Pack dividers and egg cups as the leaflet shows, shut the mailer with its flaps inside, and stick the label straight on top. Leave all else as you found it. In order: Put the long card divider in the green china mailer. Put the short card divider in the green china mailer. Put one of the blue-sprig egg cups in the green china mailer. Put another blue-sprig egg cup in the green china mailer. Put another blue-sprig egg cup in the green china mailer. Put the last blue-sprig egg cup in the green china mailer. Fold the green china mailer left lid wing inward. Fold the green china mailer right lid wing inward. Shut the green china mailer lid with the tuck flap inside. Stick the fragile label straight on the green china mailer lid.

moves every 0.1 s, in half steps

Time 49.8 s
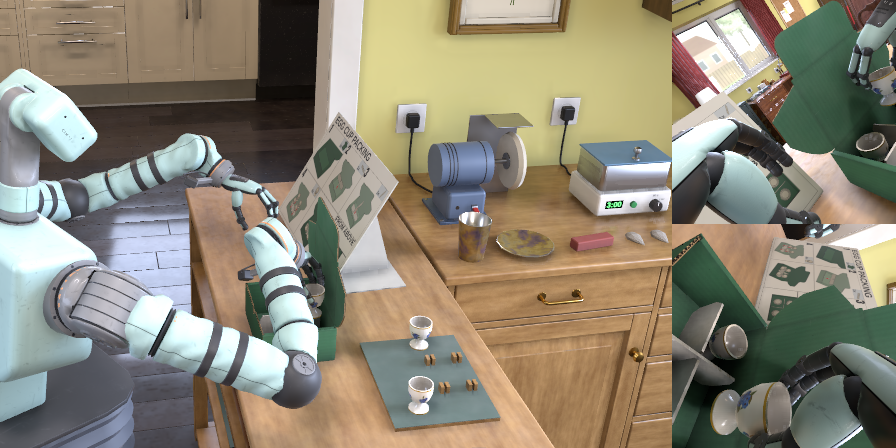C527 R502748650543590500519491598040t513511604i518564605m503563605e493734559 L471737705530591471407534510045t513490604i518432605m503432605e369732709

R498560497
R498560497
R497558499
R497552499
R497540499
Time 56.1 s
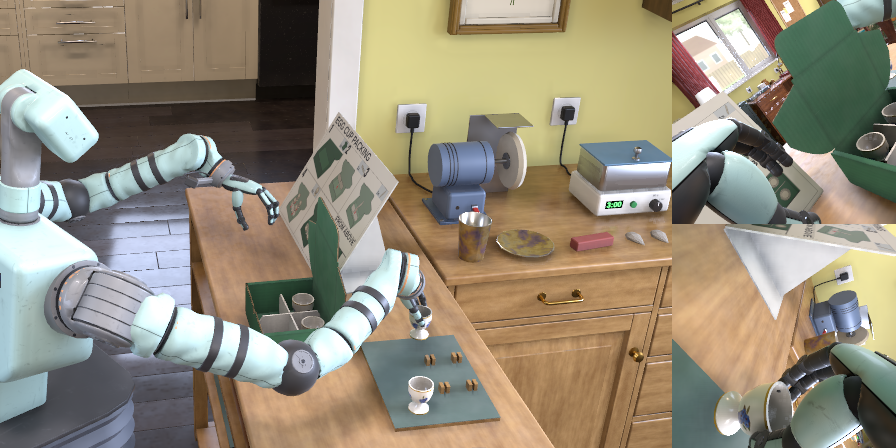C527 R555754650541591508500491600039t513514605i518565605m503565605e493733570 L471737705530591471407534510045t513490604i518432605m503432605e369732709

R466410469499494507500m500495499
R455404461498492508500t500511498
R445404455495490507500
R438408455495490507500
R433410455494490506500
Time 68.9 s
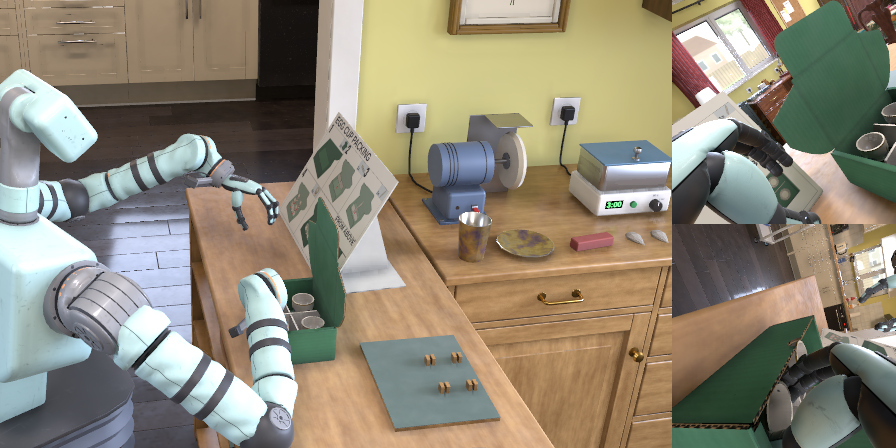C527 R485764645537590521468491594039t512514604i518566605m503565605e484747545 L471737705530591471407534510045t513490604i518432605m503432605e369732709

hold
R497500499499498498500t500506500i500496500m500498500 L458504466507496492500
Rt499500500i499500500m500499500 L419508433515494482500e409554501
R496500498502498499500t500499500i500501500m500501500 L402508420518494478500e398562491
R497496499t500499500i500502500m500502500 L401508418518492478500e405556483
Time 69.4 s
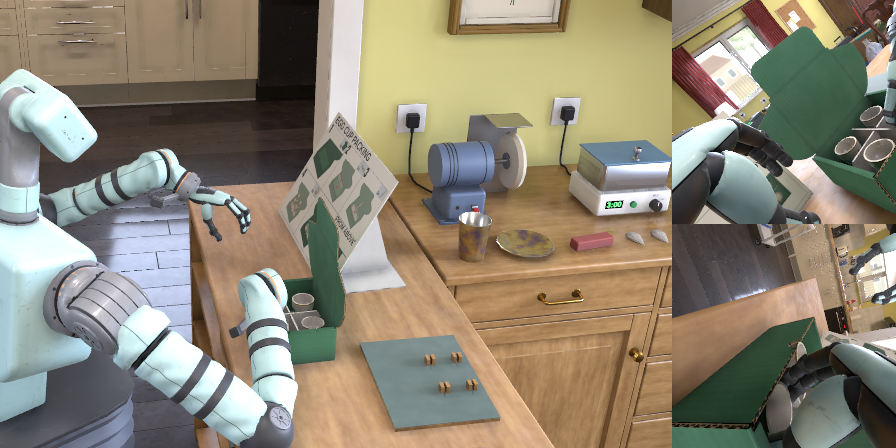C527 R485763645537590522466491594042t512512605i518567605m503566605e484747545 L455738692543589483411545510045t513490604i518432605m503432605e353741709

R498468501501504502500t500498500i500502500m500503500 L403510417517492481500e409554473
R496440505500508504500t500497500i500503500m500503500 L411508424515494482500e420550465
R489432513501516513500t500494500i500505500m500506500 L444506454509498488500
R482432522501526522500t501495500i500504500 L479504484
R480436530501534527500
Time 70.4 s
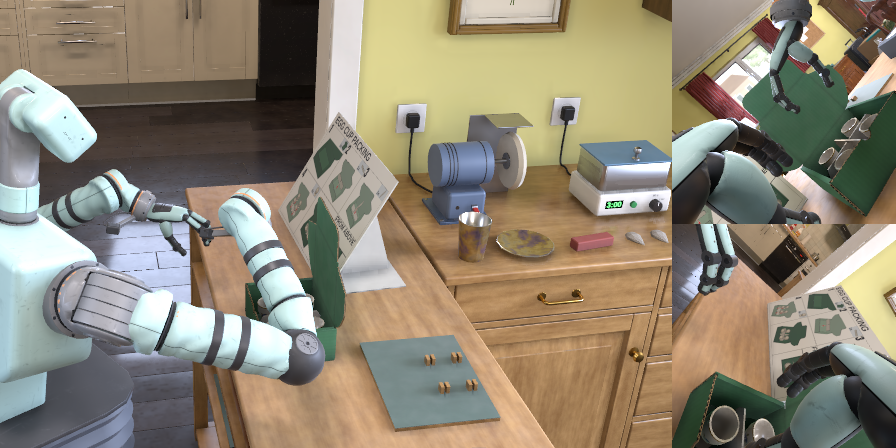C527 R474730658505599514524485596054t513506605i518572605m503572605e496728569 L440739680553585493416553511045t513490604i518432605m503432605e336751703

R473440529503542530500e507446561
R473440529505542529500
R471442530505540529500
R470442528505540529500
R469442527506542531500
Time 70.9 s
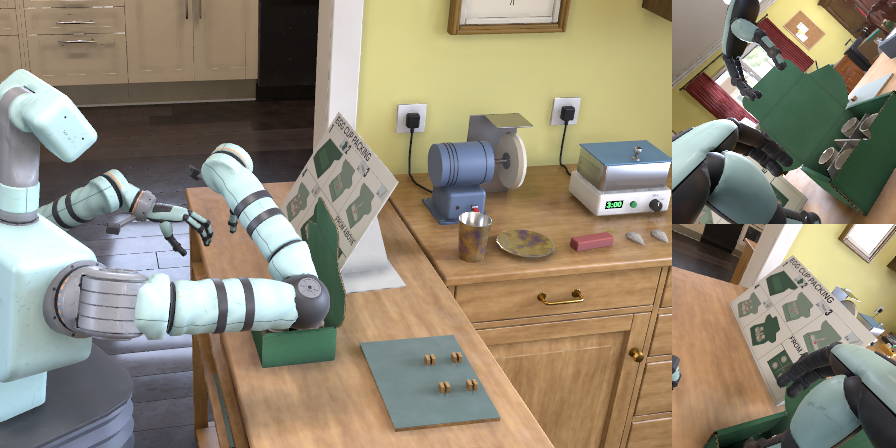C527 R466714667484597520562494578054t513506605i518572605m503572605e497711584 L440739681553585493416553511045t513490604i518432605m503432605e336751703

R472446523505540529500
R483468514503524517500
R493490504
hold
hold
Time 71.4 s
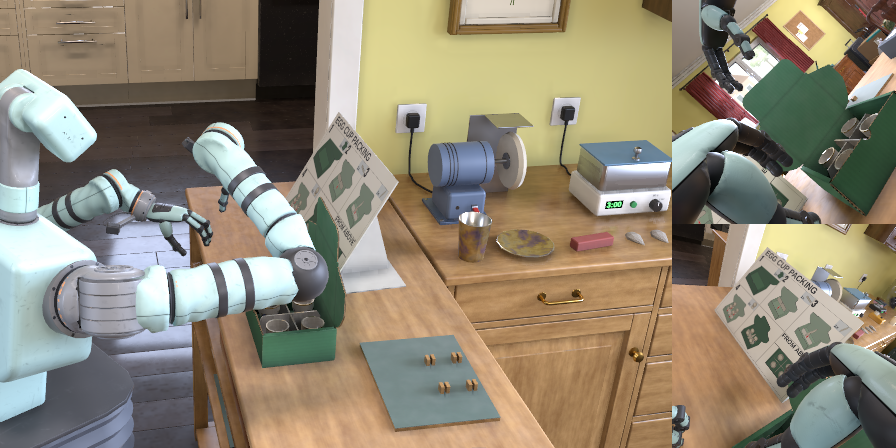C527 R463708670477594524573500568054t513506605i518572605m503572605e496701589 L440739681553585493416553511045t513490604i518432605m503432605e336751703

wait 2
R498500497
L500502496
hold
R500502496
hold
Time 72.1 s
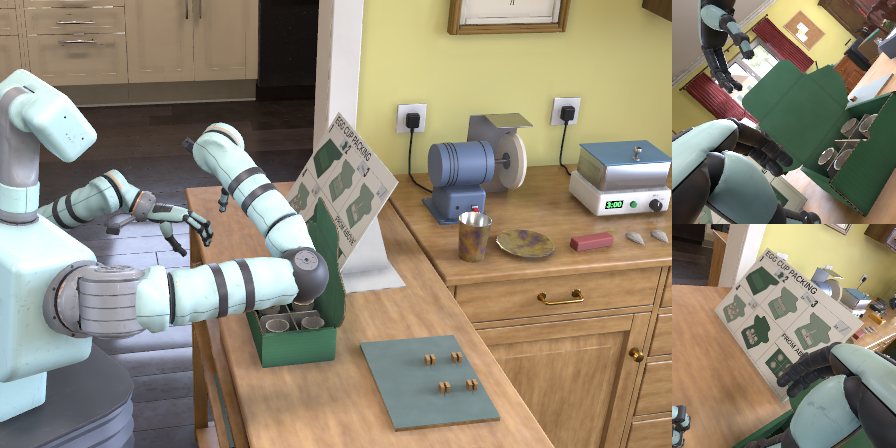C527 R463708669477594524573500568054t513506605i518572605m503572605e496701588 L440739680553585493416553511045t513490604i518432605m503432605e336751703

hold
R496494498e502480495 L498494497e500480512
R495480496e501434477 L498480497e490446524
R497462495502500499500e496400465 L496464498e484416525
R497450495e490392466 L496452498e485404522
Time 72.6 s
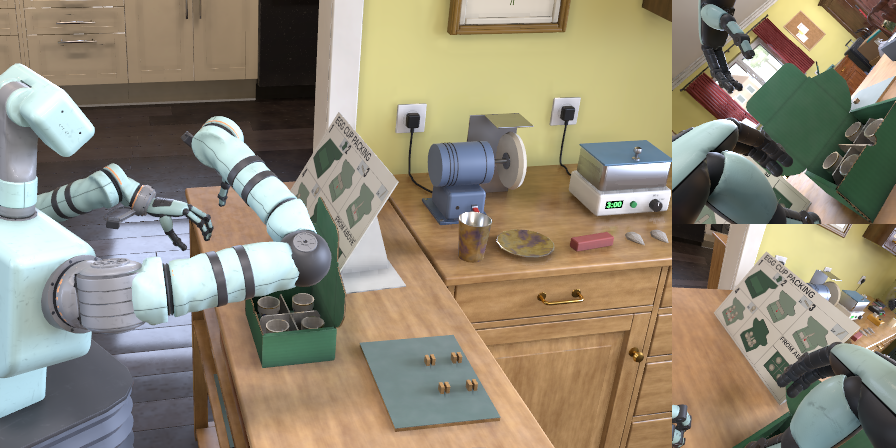C527 R463703669477594525573500568054t513506605i518572605m503572605e496688584 L440734680553585493416553511045t513490604i518432605m503432605e334741706

R497448495e487402473 L496450498e489404520
R501456497e486420480 L499456498e492416514
R503464501e487432485 L502464499e493426508
R503476501e489440488 L503476501e492434502
R503490501e492458491 Le492452502
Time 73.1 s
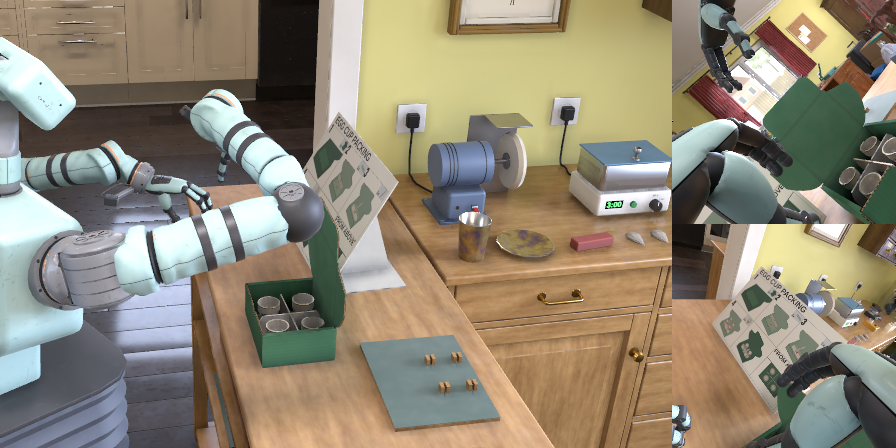C527 R463691669478594525573499568054t513506605i518572605m503572605e492666578 L440722680553585493416553511045t513490604i518432605m503432605e331720709

Re497480495
R499504498498502501500
hold
R499500498500500500500
hold
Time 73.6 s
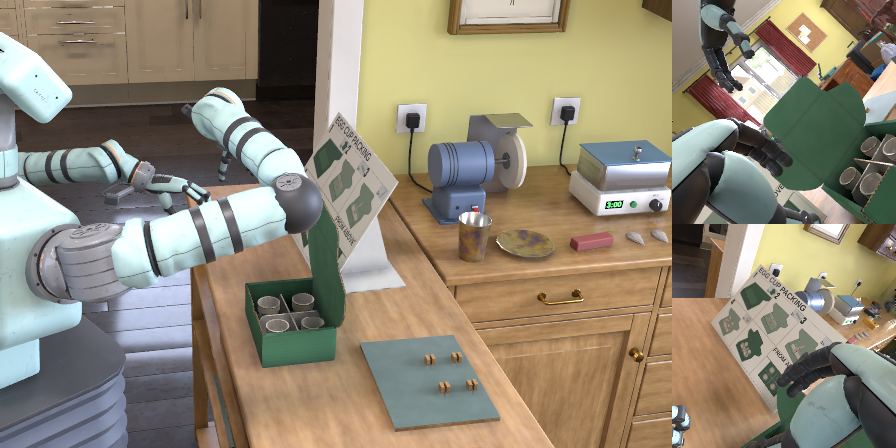C527 R463691669477594524574500568054t513506605i518572605m503572605e492663578 L440723680553585493416553511045t513490604i518432605m503432605e330717709

B501503494
B504509482
B507516467
B510522454
R497502506500500500500 B513527443
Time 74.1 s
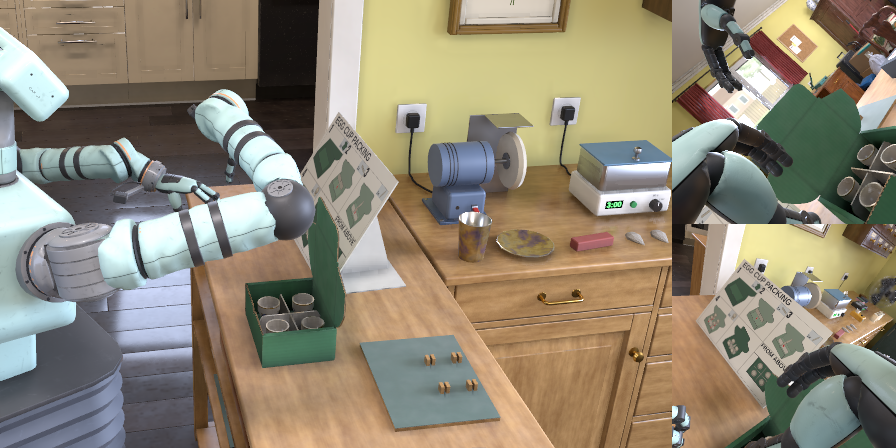C527 R468691666479594527579500561054t513506605i518572605m503572605e488663573 L446722679552585488417553519045t513490604i518432605m503432605e339717719

R496502505 B515532435
B516534430
B516534428
B516533431
B515530437
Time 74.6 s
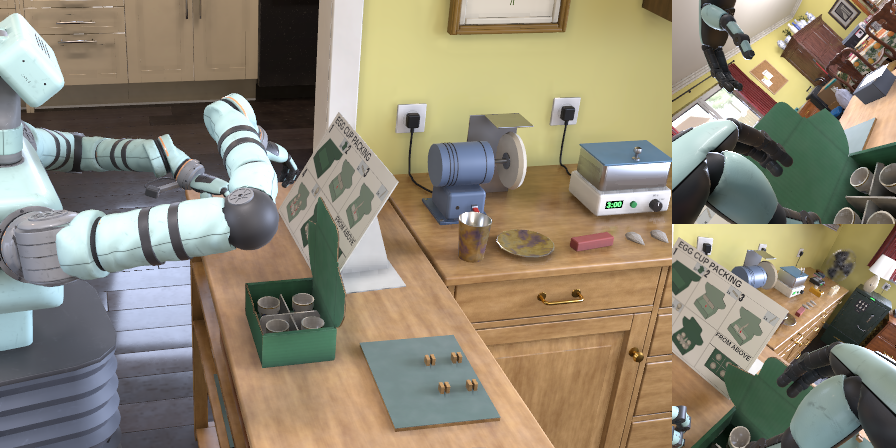C527 R479691659487594531592500538054t513506605i518572605m503572605e474663563 L461722677547585475425553539045t513490604i518432605m503432605e369717742

B512526445
B509521456
B506514470
B503506485
hold
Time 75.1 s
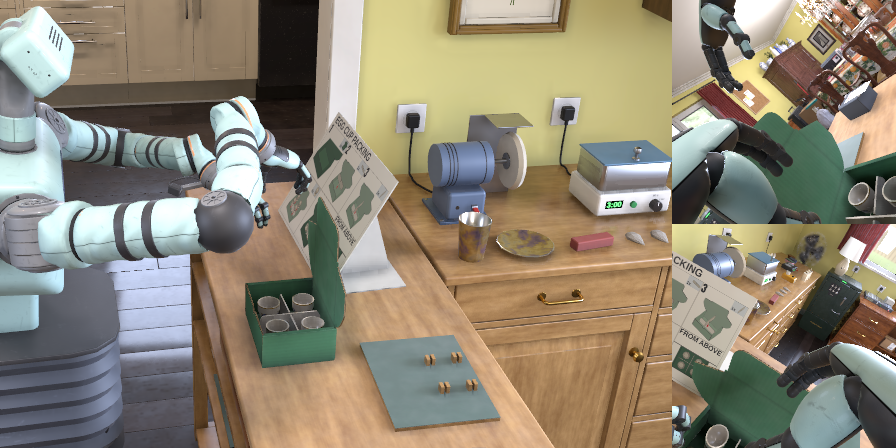C527 R484691655492594532597500525054t513506605i518572605m503572605e466663558 L470723675543584468432554549045t513490604i518432605m503432605e387717751

hold
hold
hold
hold
hold
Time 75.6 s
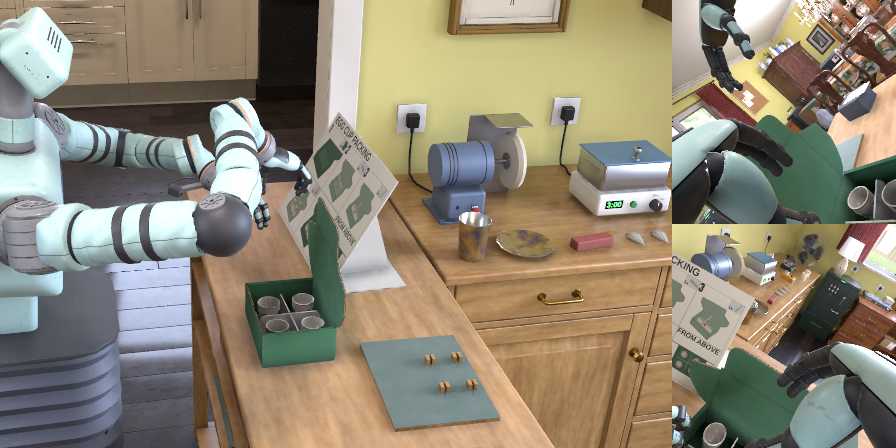C527 R485691653492594533597500525054t513506605i518572605m503572605e466663557 L470722673543585469432553550045t513490604i518432605m503432605e388717750

hold
hold
hold
R549516509t500503500i500496500m500496500 L525532504
R598532523t500509500i500490500m500490500 L550564511
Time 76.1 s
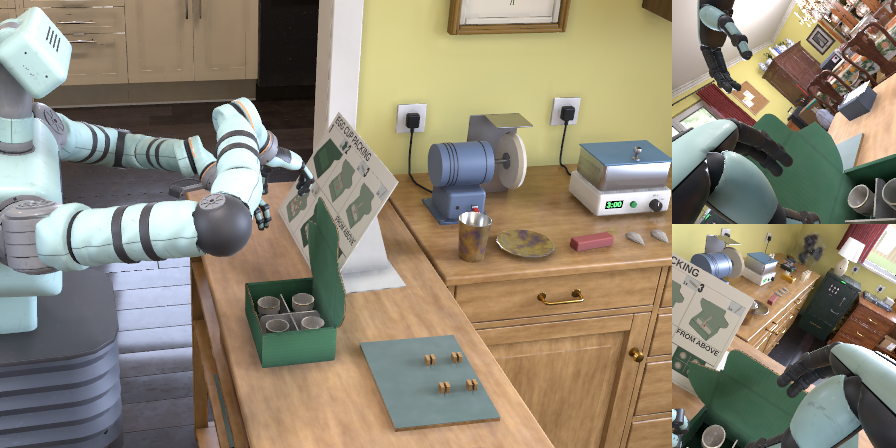C527 R488692654492594533597500525053t513506605i518572605m503572605e467665558 L472725674543585469432553550045t513490604i518432605m503432605e388718750

R613548525t500511500i500488500m500488500 L561576514
R601552521t500511500i500489500m500489500 L559576515500500500500
R559534510t500505500i500495500m500494500 L555576512
R517512502t500504500i500497500m500497500 L550572511502498499500
Rt500501500i500498500 L529544507
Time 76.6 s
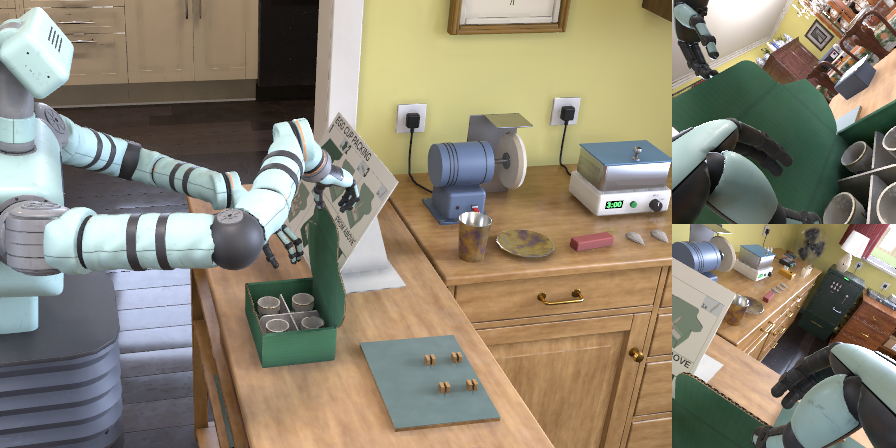C527 R509702659491594532597501525028t513518605i518559605m503558606e469674566 L488745678543585468432553550045t513490604i518432605m503432605e394722744

Rt500506499i499495499m500497499
Rt500502500i500499500m500499500 L499502498
Ri500501500
Rm500501500
hold
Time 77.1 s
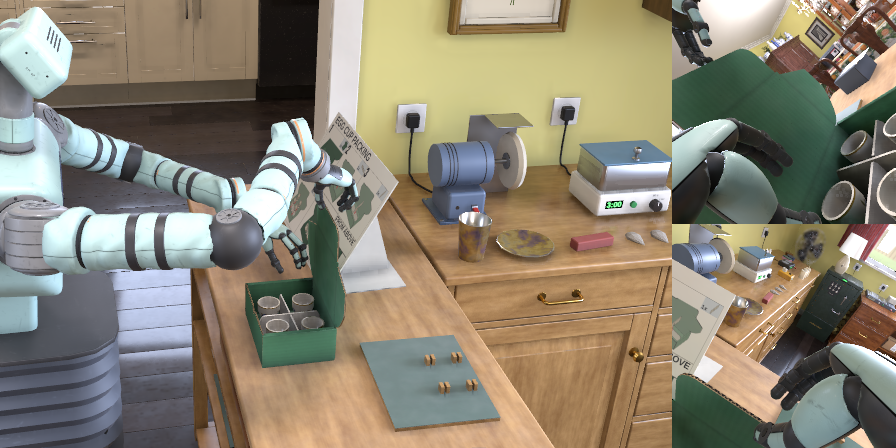C527 R509701659492594533597500525024t513521605i518557605m503557605e469674566 L489747679543585469431553550045t513490604i518432605m503432605e394723744

R497500495 L498500492
R499500494
hold
hold
hold
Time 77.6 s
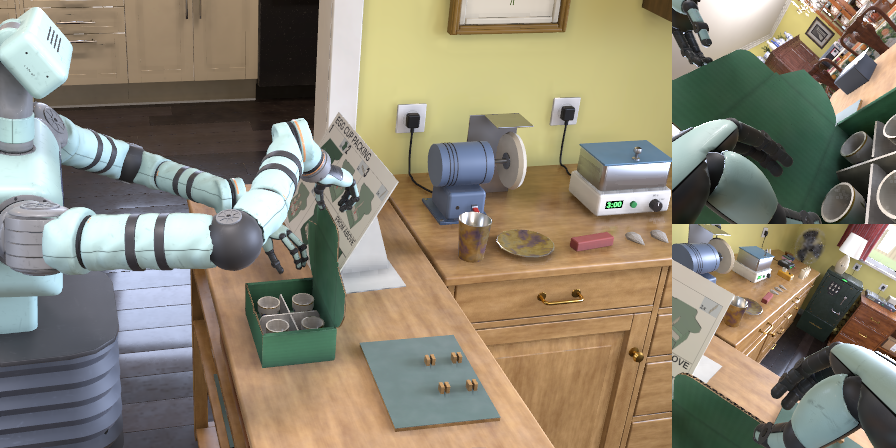C527 R509701659492594533597500525024t513521605i518558605m503558605e469674566 L489747678543585469431553550045t513490604i518432605m503432605e394723743

R495526498503500501500t500507500i500495500m500495500 L497514495
R493550499 L495526496
R496558498t500507499i500495500m500495500 L496526498
R498554497t500505499i500495500m500495500 L498520497
R496544498501500497500t500501500i500498500m501500500 L498512497
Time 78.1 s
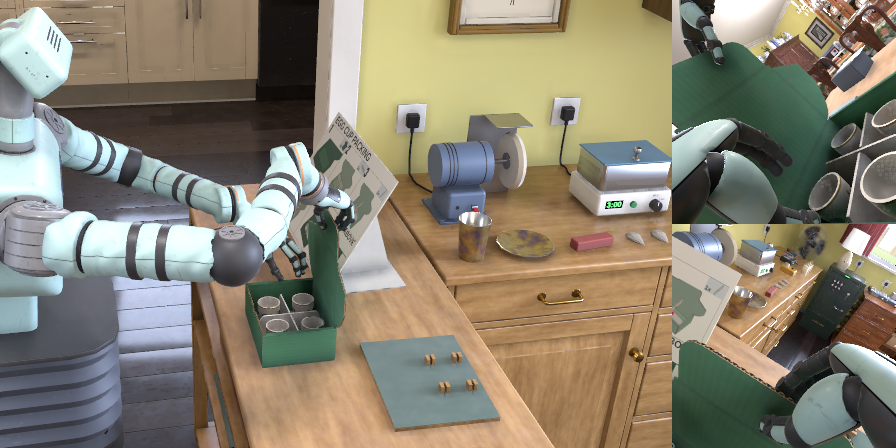C527 R508714659491594534597500525010t513529604i518551605m503551605e469681565 L489752678543585469431553550043t513488604i518432605m503432605e394725743

R496536498501502490500t501510497i499494498m500497499
R495524496505502476500t500501500i500498500m500498500
R493512495510500465500t501508497i500494498m500496499 Lt500504500
R493506495511500459500t502516493i500488496m500493498
R493504495512500456500t502517492i499488495m500494497 Lt499505501
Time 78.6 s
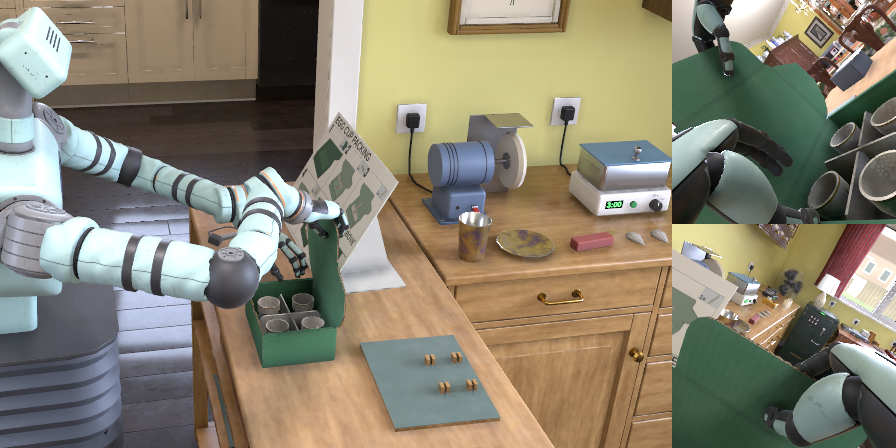C527 R508718659518590540593471523000t514536602i518547604m503546604e469688561 L489752678543585469431553550043t513487604i518432605m503432605e394725743

R493504495512500456500t501514494
R493504495512500456500t500511496i499491496m500497499 Lt499506501
R494506497512500456500t500509497i500492497m500499500
R494508497511500455500t500507497i500494498e490548503 Lt499507500
R495510496511500455500t500505498i500496499m500501500e490546506 L498508497t499507500
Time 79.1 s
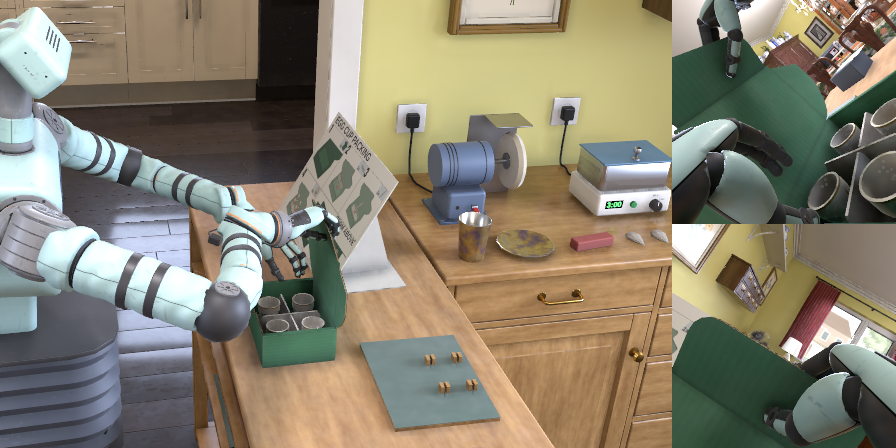C527 R507718658551571548573434518000t514534603i518546604m503546604e466701557 L489752678543585469431553550043t513487605i518432605m503432605e394725743

R496512498511500455500t499503499i500498499m500502500e488548507 Lt499508500
R498512497513502454500t499502500i500499500e487550510
R499514498513502454500i499498499m500501500e487546514 Lt499509500
R499516498511500455500t500507498i499496499m500499500e487542517
R501518497511500455500e487540521 Lt500510500
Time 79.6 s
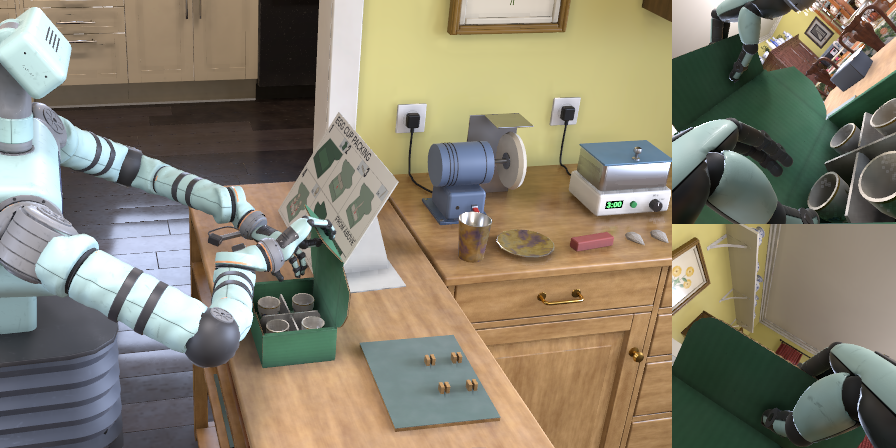C527 R507719658575539554540409510001t514533603i517547604m503547604e462713557 L489752678543585469431553550043t512487605i518432605m503432605e394725743

R502520499514502455500t500506498e490536527 Lt500510500
R502518499513500458500t499504498i500497499e492532530 Lt500511499
R502512499506500474500t499502499m500501500
Rt500501500i500498500 Lt500512500
R502504499501500497500i500498499
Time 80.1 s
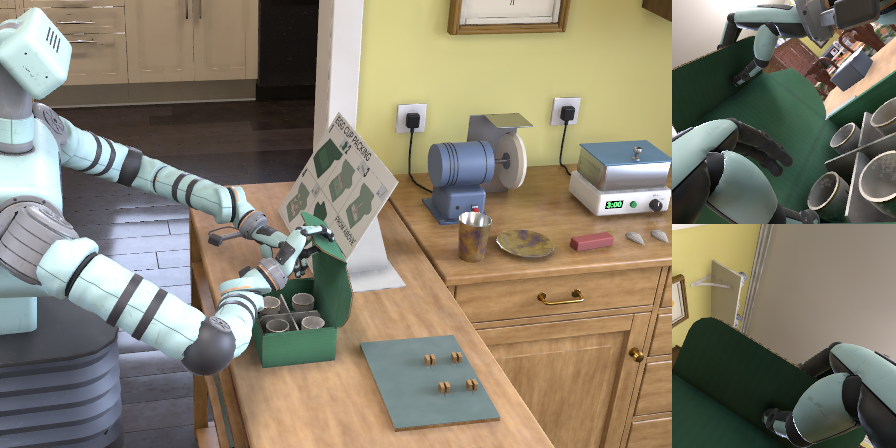C527 R507721659581517556518402504001t513533603i517547605m503547604e460719561 L489752678543585469431553550043t513488604i518432605m503432605e394725743

Rt500505499i500496499m500499500 Lt500512500
Rt500504498m500499500 Lt500512500
Rt500502499i500498499
Rt500501500i500499500m500501500 L498506497500498500500t500513500
R501500497499500503500t500499501i500501500
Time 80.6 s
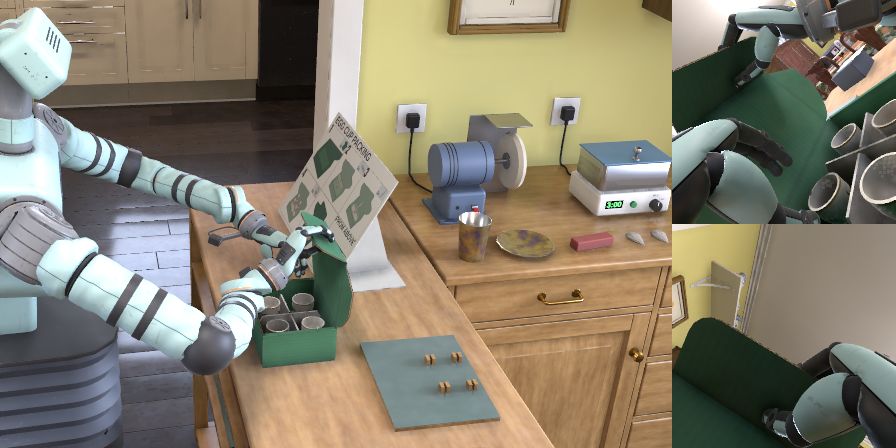C527 R507721659581517556518402504001t513534603i518548605m503547604e460719561 L489752678543585469431553549044t512488604i518432605m503432605e394725742

R498494497495500519500t500498500i500501500m500502500 L496508498500498500500
R493488495490502540500t500497500i500502500m500503500 Lt500513499
R487484494488502548500t500497500i500502500m500503500e512468489
R485480494486500549500t500493500i500506500m500506500e515460494 L496504498
R483474494488500548500t500487501i500513500m500512501e517458497 L498488497503502501500t500514500
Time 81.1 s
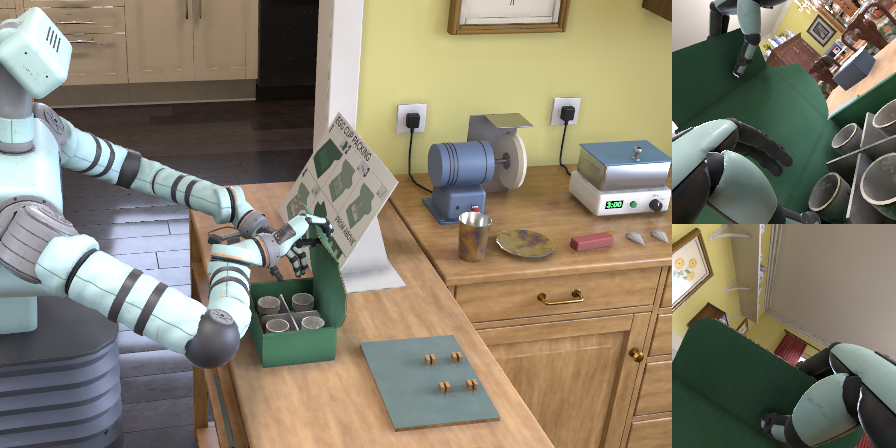C527 R504718658568552552554417513012t513528604i518553605m503552604e462713556 L489751678543585470431553549047t513491604i518432605m503432605e393726742

R477468492489498545500t500482501i500517500m500516501e517456502 L498470497504506500500t500513500
R468458488489498538500m500513501e515456503 L501466493511512496500t500502500
R461450483491498528500t499491500e513454499 L502470492521518493500t500492500
R463456471491490512500i500502500e506454478 L503474494529526490500t500489500
R471470457489482497500t500498500 L502474496534530490500
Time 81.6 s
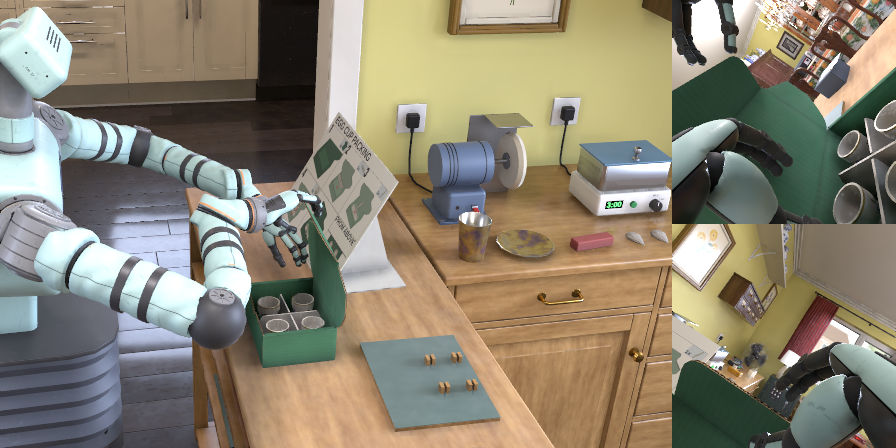C527 R495707653550571549571433524043t513512604i518568605m503567605e464701552 L490743678544587478444546569048t513493604i518432605m503432605e399714746

R479488447486472483500 L500470504534532490500e526432513
R485502442485466474500t500499500m500501500 L499466510531536489500e517448509
R490512441483462470500 L498464513528538489500
R494514444481460470500 L496464518526540490500
R497518451479460471500 L497464520524542489500
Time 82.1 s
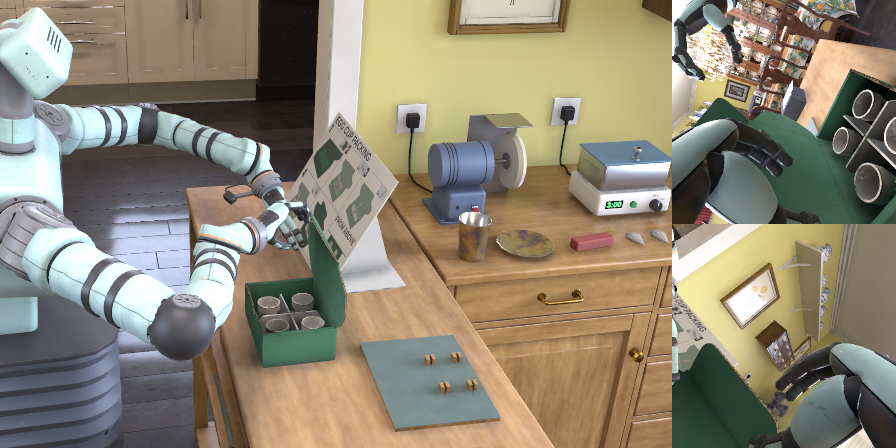C527 R492707639551567555540426554045t513511604i518568605m503568605e455690529 L491734683548587486477528593046t513490604i518432605m503432605e404701748

R505520456480460472500 L501462522523542487500
R511522462478460473500 L507464524520544486500
R514524467478460473500 L511468524518544487500
R516526472476460474500 L517478518517544486500
R519526477476460474500 L522486511517544486500
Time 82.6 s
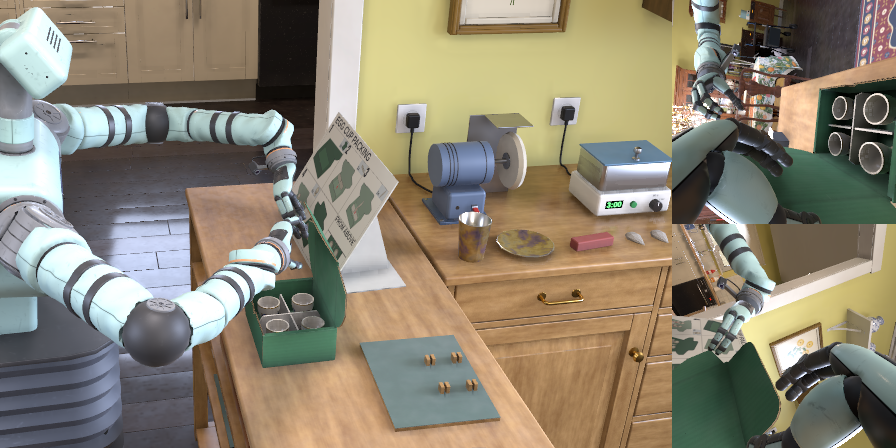C527 R495712631546567558496436576045t513511604i518568605m503568605e448687520 L494725689553583480520511597045t513490604i518432605m503432605e409699744

R522526483476460474500 L527496503516542484500
R524526486477460476500 L528504496514540485500
R525524491476460477500 L516506496508524491500
R528522496476462477500e536500544 L502502496
R528522500474462478500e542496554 L496500498502500499500
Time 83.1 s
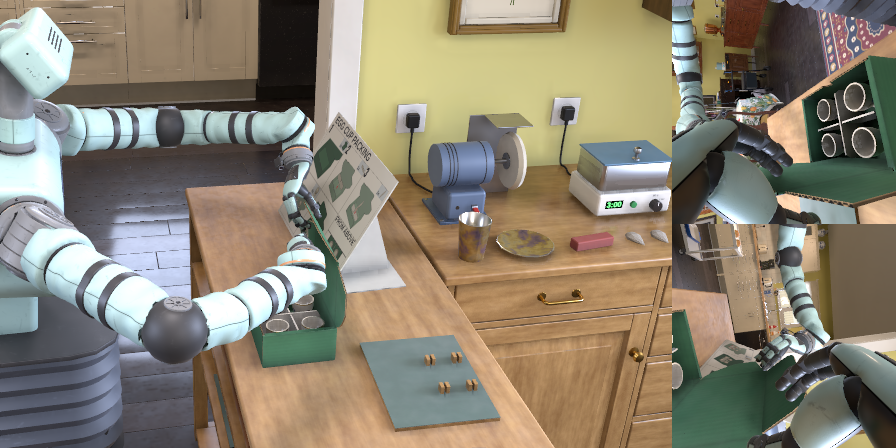C527 R502719629540570559454459579045t513511604i518568605m503568605e453689526 L499725689554580474543500590045t513490604i518432605m503432605e418698737

R528522505472462479500e544490562
R529522511469464478500e548484572
R530522517469464478500
R529522523468466479500
R525518525469470478500
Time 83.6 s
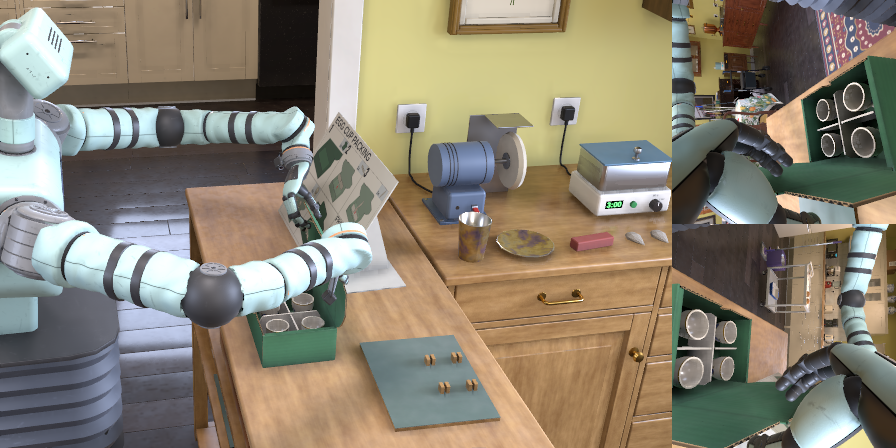C527 R511725634535578551423493564045t513511604i518568605m503568605e464685543 L499725689554580474543500590045t513490604i518432605m503432605e418698737

R512510514480480486500
hold
R496500498
hold
hold
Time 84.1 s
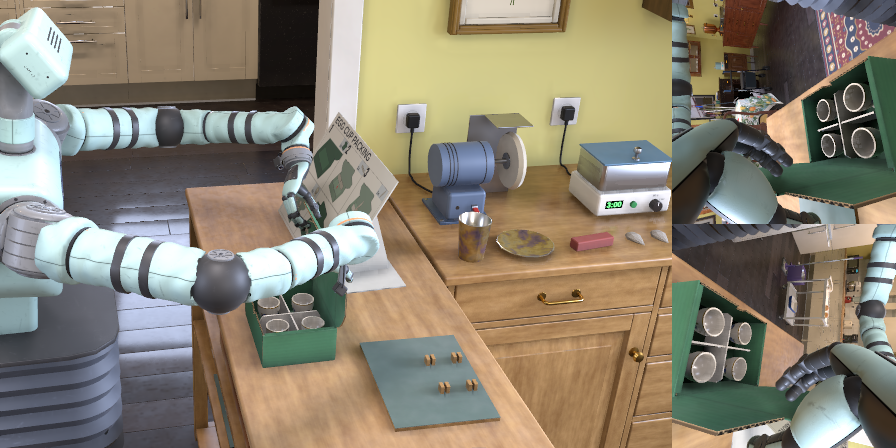C527 R512726636536580549419500559045t513511604i518568605m503568605e466683549 L499725689554580474543500590045t513490604i518432605m503432605e418698737

hold
R499504498 L497502499
L497502499
R496502498
hold
hold
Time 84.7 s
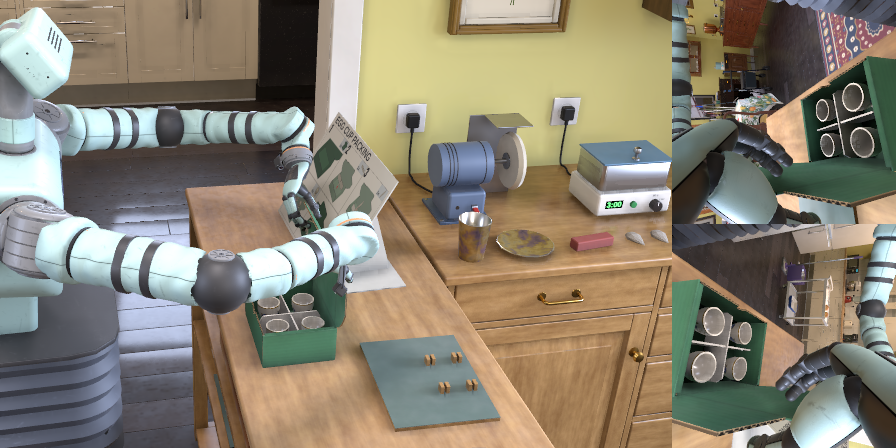C527 R512726636536580549420500559045t513511604i518568605m503568605e466683549 L499725689554580474543500590045t513490604i518432605m503432605e417698737

R504518500 L502518496
R510532501497498499500 L507534496
R508532502497504499500 L507532496500494500500
R501524502500516500500 L502524496500484500500
R494514501501528502500 L495512491501474502500e484500516
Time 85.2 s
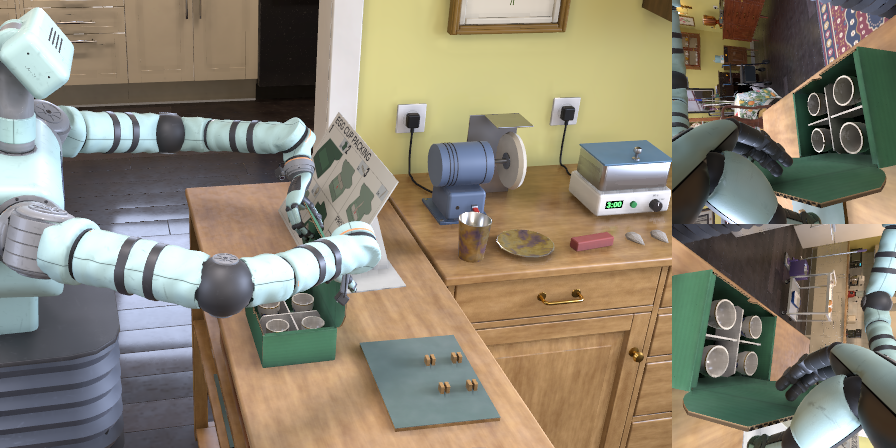C527 R514732637538580546422500563045t513511604i518568605m503568605e466686551 L501732689555580477538500593045t513490604i518432605m503432605e417701736

R491504500498536501500 L492504491502464503500
R487500501498540501500 L491500489502460503500
R487500501498540504500 L490500490500460504500
R488502500497540506500 L490500490500460504500
R488502502497540506500m500499500 L490500487500460504500
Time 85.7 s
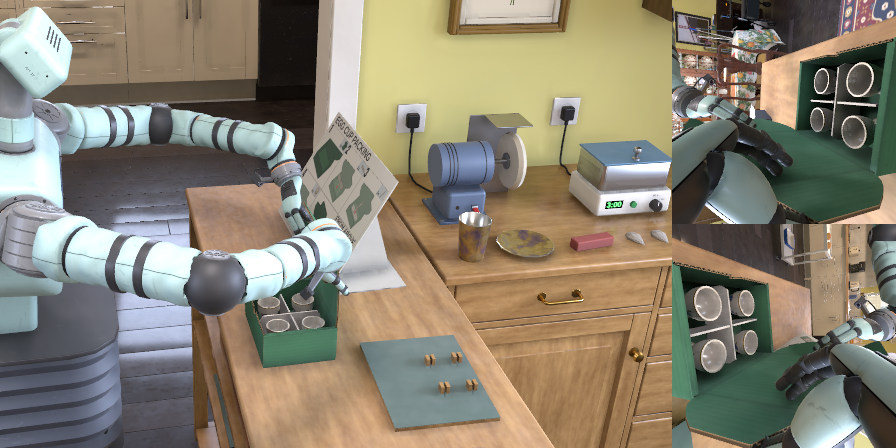C527 R512733637549583528450500587046t511510604i518568605m504569605e464680545 L499732688557582499502500600046t512490604i518432605m504431605e412698742

R488500502498542505500 L489500485499460507500t502498501
R486500503498542505500t502501500 L491500484499460507500
R487500505498540508500t503502500 L493500483499458507500
R486502508499540510500 L493502483497458506500t502498500i500501500
R485502511500542509500e507488528 L494502481497460506500t502492499i500505499m499502500
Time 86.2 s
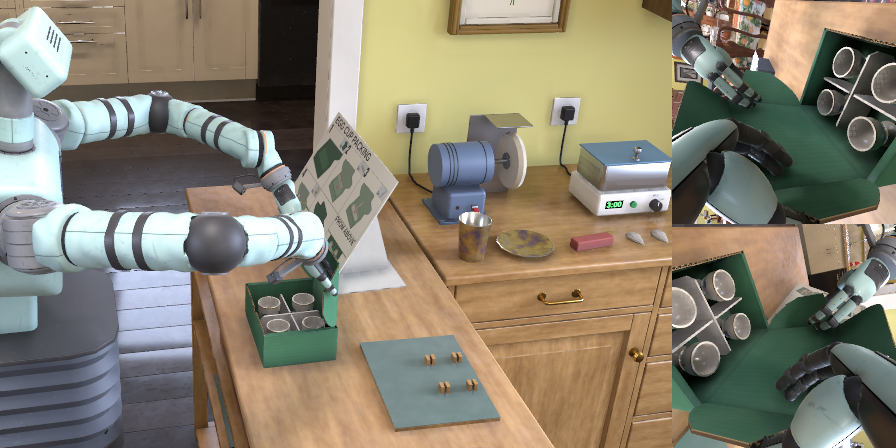C527 R508733639550586505489500599045t512510604i518568605m504567605e465666551 L497732685547586519461501592045t512490605i518433605m504433605e413691743

R485500513499540507500e512534516 L494500478498462508500t502486498i500509499m500504500
R486500512499534507500t502502500e513558511 L496500477496468509500t502486498i500509499
R488500511500524509500e511560512 L496500477495478507500t501493499i500503500m500501500
R488502507501498506500t502503500m500501500e506556503 L492502482498504505500t500506501i500493501m500498501
R488500500502476503500e501534493 L491500489499524503500t500510501i500491501m500496501
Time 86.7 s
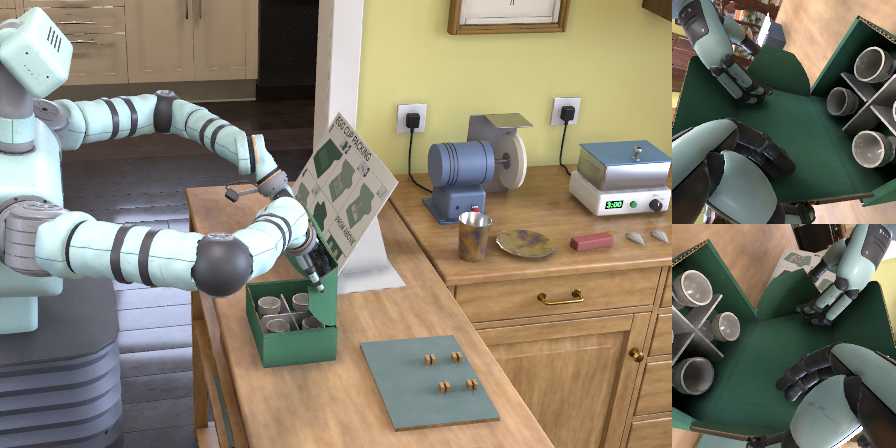C527 R505732642545589497506500600046t513509604i518568605m504568605e466677550 L495732680538589524447500585034t512483604i518439605m504435605e416690741

R492502498501480502500 L493500492498520501500t501509500
Rt500503500 Lt501505500
Lt502502500
Rt500504500
L498502497t501498501
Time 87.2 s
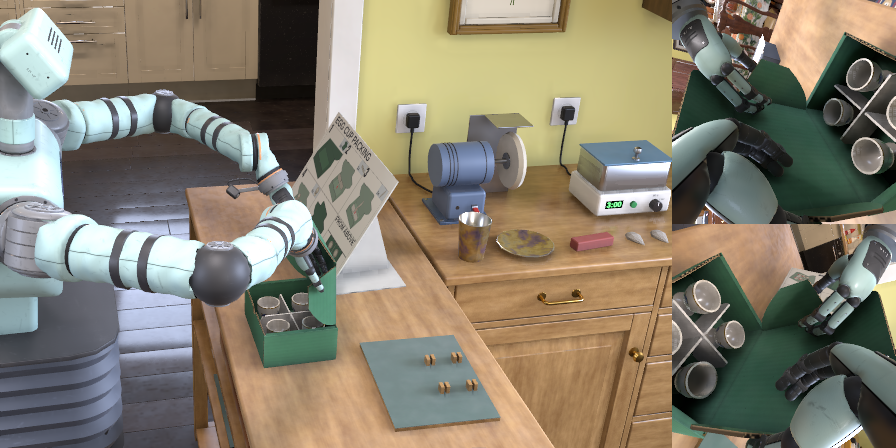C527 R505733642544590501497500600045t514510604i518568605m504568605e466679549 L495732680540590520455500589050t512495604i518432605m504432606e415690741

Rt500504500 Lt501497501
Lt501496500
L497504495t501495500
Rt500503500 Lt501494500
Rt499503500 L498502497
Lt501494500
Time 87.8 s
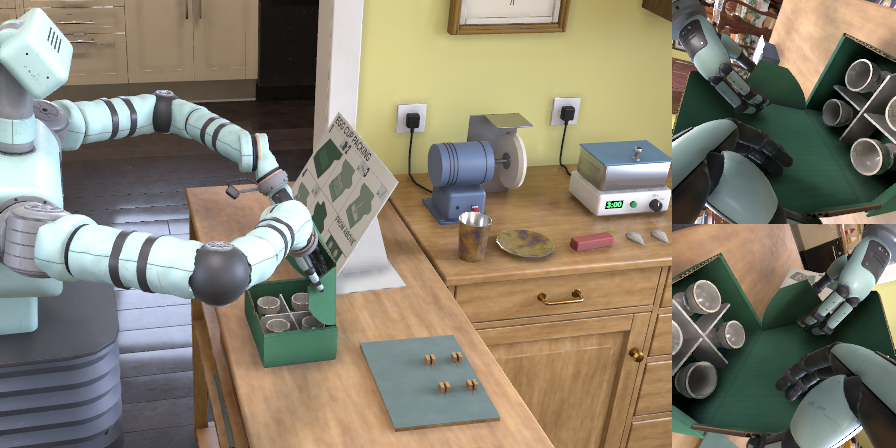C527 R505733642544590501497500600045t513511604i518568605m504568605e466679549 L495732680540590520454500589047t512492605i518432605m504432606e415690741

hold
Rt500501500i500495500m500495500 L498502497500502500500t501500500i500505500m500505500
R496500498500498500500 Lt500502500
Rt501500500i500495500m500495500 L498502497500502500500i500505500m500505500
R496500498500498500500i500495500m500495500 L497500495i500506500m500506500
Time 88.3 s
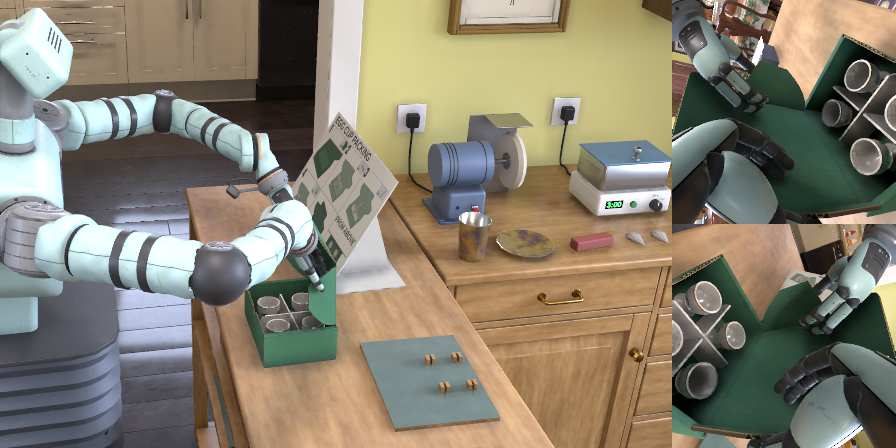C527 R504732642544590502496500600041t512510604i518563605m504563605e466679549 L495732680540590519456500590044t512493605i518437606m504437606e415691741

R496500498500498500500t500501500i500495500m500495500 L497500495500502500500i500506500m500506500
R496500498500498500500t500501500i500496500m500495500 Lt501500500i500506500m500506500
R496498498500498500500i500496500m500495500 L497500495500502500500i500506500m500506500
R496498498500498500500i500496500m500495500 L495498496500502500500i500506500m500506500
R497500499500498500500i500496500m500495500 L495498496500502500500i500506500m500506500
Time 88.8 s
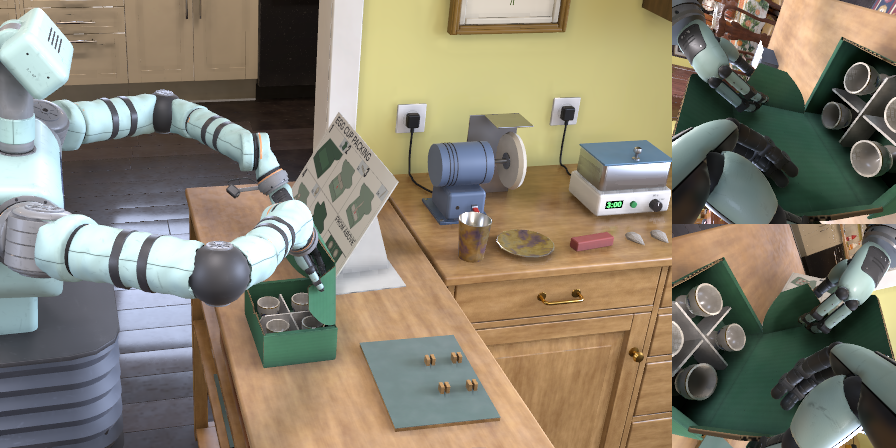C527 R504732642544590502494500600036t512508605i518557605m504556605e466679548 L494732679540590518457500591036t512495604i518446606m504446606e415690741

R497500499500498500500i500496500m500495500 L497500495500502500500i500506500m500506500
R496500498500498500500i500495500m500495500 L498500497500502500500i500506500m500506500
R496500498500498500500i500495500m500495500 L498498497500502500500i500506500m500506500
R495500498500498500500i500495500m500495500 L497498495500502500500i500507499m500506499
R495500498500496500500i500495500m500495500 L497500495502502499500t500496500i500504499m500501499
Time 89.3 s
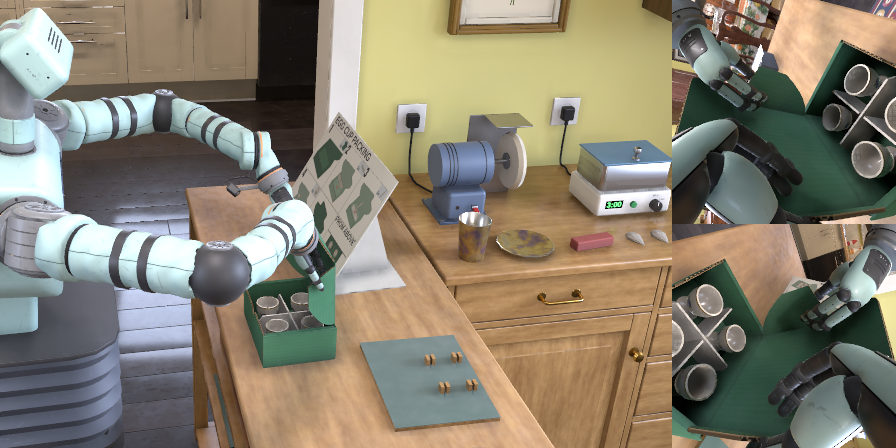C527 R504732642544590503492500600029t512508604i518550605m504549605e466679548 L494732679540590517459501591028t513496604i518455606m504455606e415690741

R496500498i500495500m500495500 L495500496502502499500t501486499i500506497m500502498
R496500498500498500500i500495500m500495500 L495500496500502500500t502472496i499513493m500506496
R496498498i500495500m500496500 L497498495501502502500t503460489i498520488m500511494
R496498498500498500500t501510500i500497499m500499499 L497498495501502502500t503464488i499517489
Rt502523497i499491495m500496497 L497498495500502500500t504469486i499514492m501511496
